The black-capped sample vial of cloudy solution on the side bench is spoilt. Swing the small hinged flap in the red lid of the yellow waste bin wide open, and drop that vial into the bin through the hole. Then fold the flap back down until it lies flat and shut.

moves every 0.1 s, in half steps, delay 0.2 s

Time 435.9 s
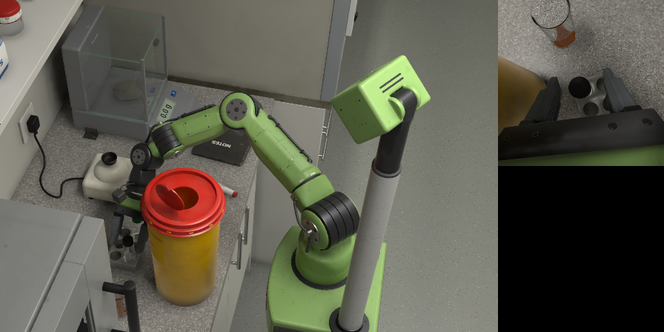C547 R438895540479579442406500534060e507816581

R502498499
hold
hold
hold
hold
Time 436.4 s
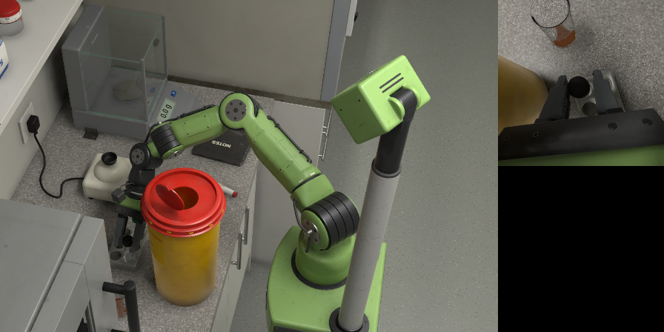C547 R438895541480579442406500533028e506816581

hold
R503494501499500503494
R503474501
R503452501500502500500
R498438504
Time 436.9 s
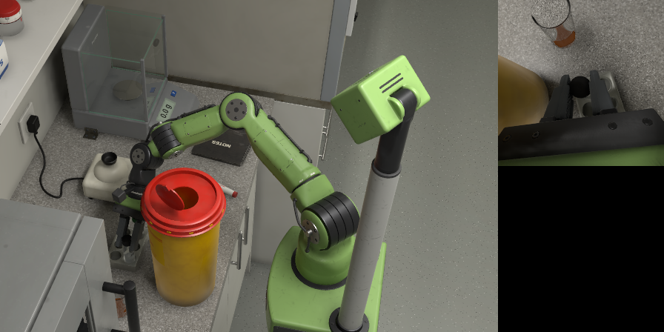C547 R438894541479578441406499533027e507816581

R491432508500504500500
R483420518500506500500
R476406526500510500500
R479396527500514500500
R487390522500514500500
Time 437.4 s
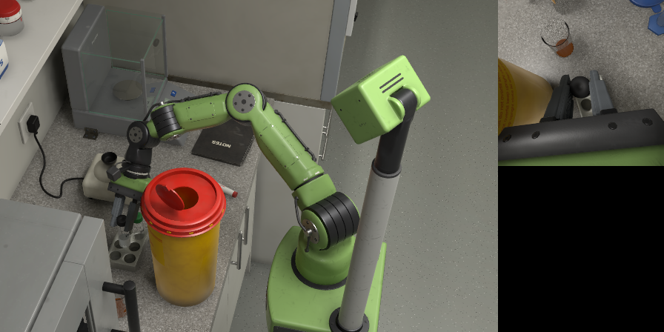C547 R435876544477579443407500537027e510808579

R498390515500514500500
R506390513500516500500
R512390509500516500500
R519390505498514501500
R528392500498514501500
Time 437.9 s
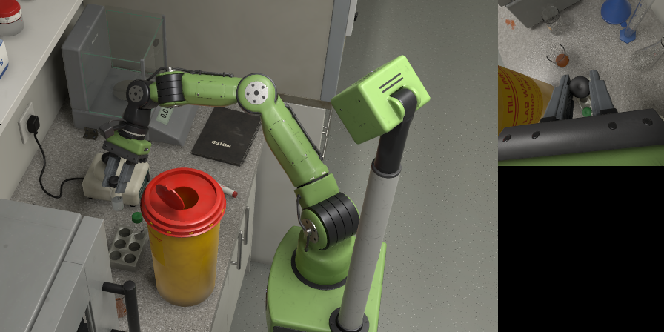C547 R433847549469579447413500550027e515796574

R536394494500516500500
R545398489500516500500
R553402484500514500500e560452476
R561412477500514500500e568454478
R570422469500514500500
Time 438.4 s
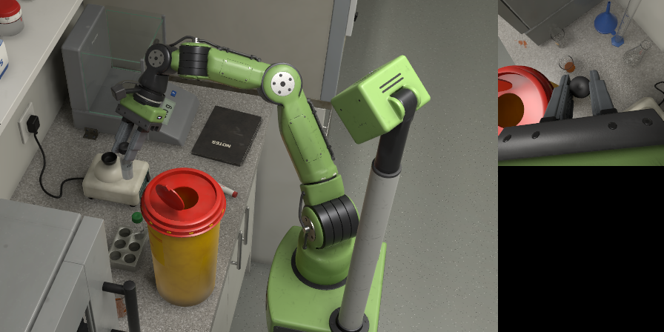C547 R442819548461578451422499562027e526783569

R578440460497512499500
R586460453497510499500
R587488447500506500500
R585514447500504500500
R565524456
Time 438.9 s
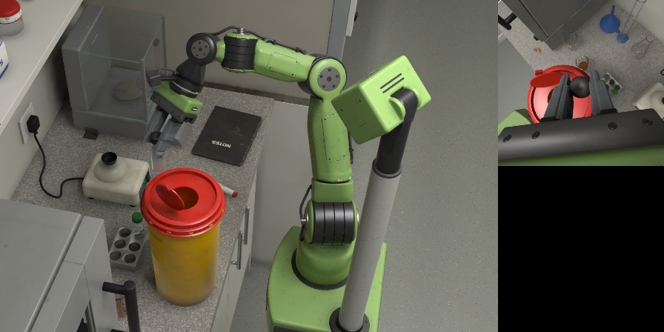C547 R462803538455578456430499571027e547773565

R542522470
R520514486
R507504496
hold
hold
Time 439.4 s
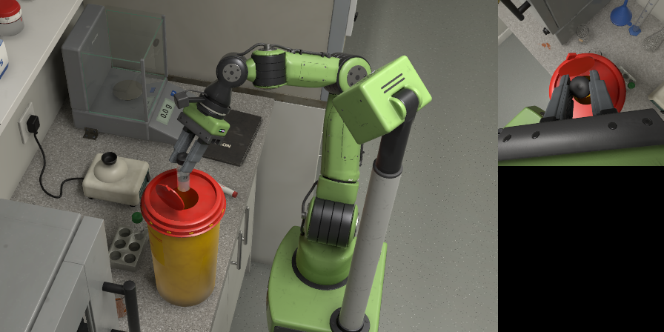C547 R474808529455578457430500572027e561775569

R502516499
R502534499
R500544500
R500546500
R502542499
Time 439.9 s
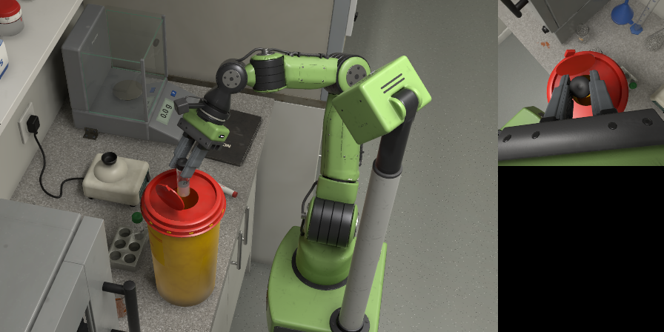C547 R474813529455578457430500572027e561776571

R502532499
R503516501
hold
hold
hold
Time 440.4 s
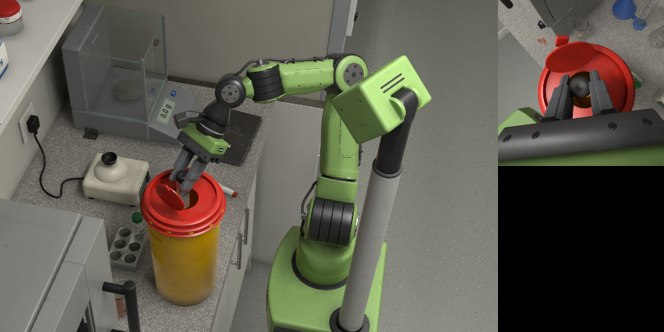C547 R473822529455578457430500572027e560779575

hold
R502498499500500500515
hold
hold
hold
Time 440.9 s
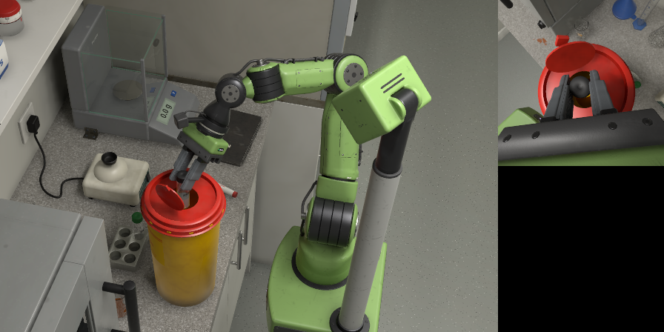C547 R474822529455578457430500572027e560779574

hold
hold
R502494499
R503474493498500501500
R502450485498500504500
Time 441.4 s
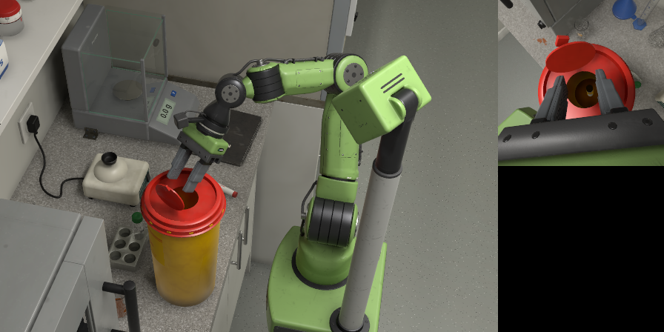C547 R474822529455578457430500572042e560779574

R495434473494500506500
R484430463492500507500
R471442452492500507500
R463460446491502508500
R457492444492502510500
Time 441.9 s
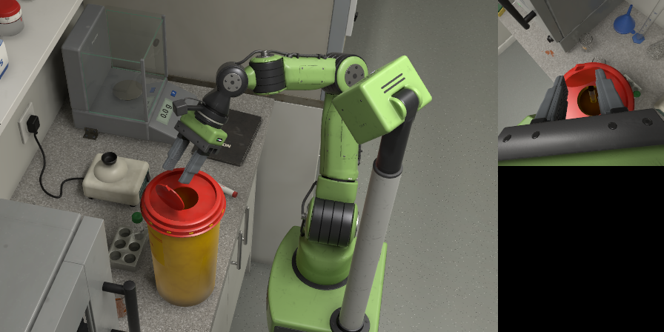C547 R471808522452574453430500572042e559776571

R463522450492500510500
R480542470492500507500
R500550496494500506500
R517542525
R530530545
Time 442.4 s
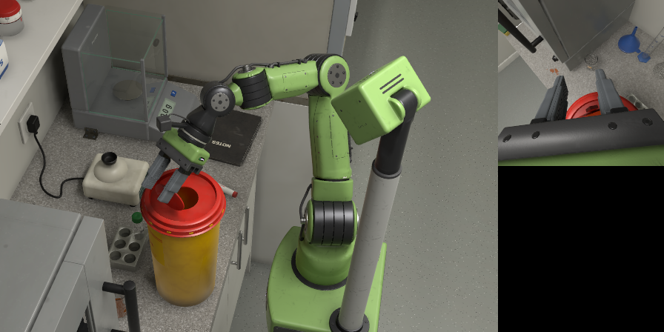C547 R462811510447568449431500572042e549776570

R536518553
R539516553
R533520548
R529526544
R524534537
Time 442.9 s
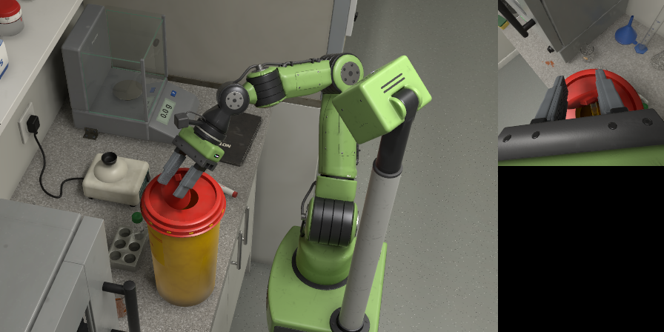C547 R470818522446566448431500572042e558782579

R519538528
R512534516
R507526508
R505522504
R504518502
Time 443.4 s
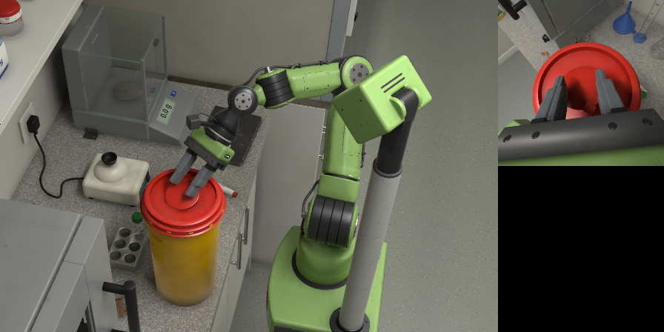C547 R474827530446566448431500572042e565788584

hold
hold
R505484504500500500540
R512464512500500500540
R523446519500500500540
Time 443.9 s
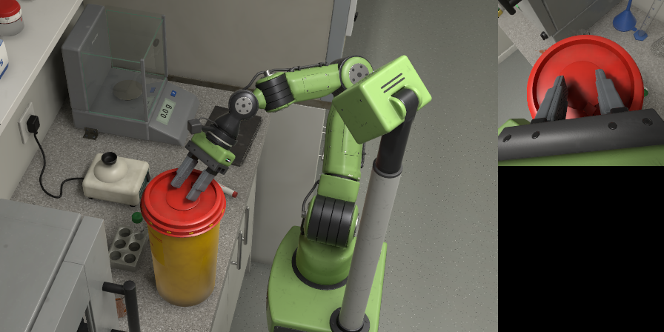C547 R475830530446567448431500572042e566790585

R533436527500500500540
R538436533500500500540
R537442534500500500531
R530456526
R519472516
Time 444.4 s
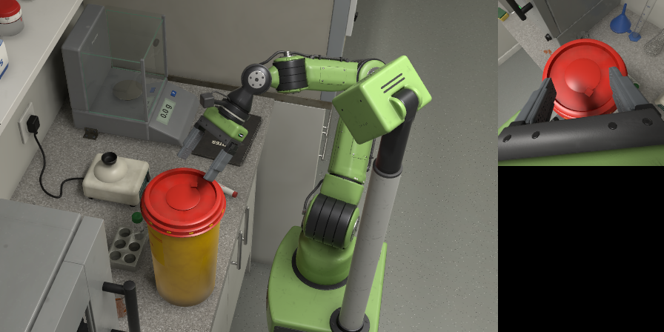C547 R482816537446566448431500572084e574788581

R510484508
hold
hold
hold
hold
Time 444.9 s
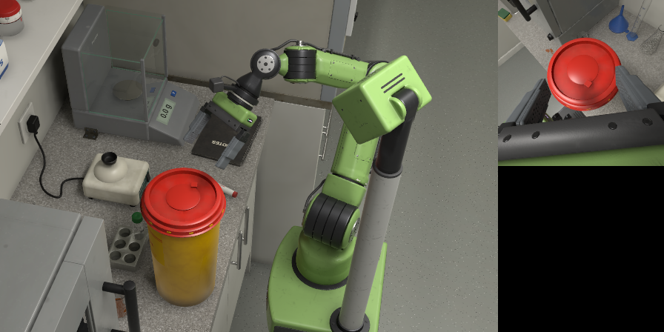C547 R486810541446566448431500572094e579787579

hold
hold
hold
hold
hold
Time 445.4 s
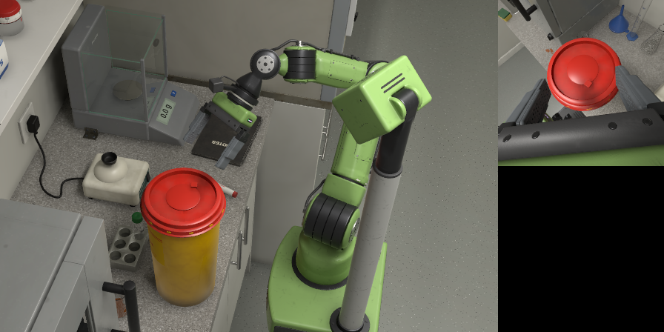C547 R486810541446566448431500572094e579787579

hold
hold
hold
hold
hold
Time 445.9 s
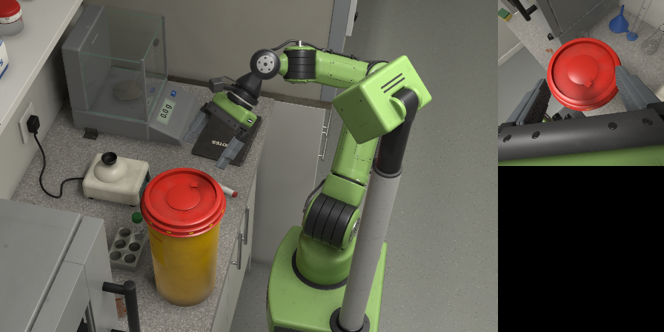C547 R486810541446566448431500572094e579787579

hold
hold
